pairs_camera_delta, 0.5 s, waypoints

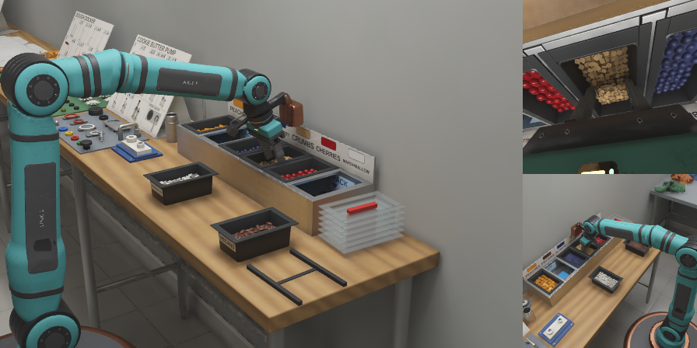R 37 -45 1922, 29 80 53, -55 -32 77, 53. Camera 782, -1 -92 -38

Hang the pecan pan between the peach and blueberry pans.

position x=-10 y=-65 z=-58 rotation rx=+0.0 ry=+0.0 rz=-0.1
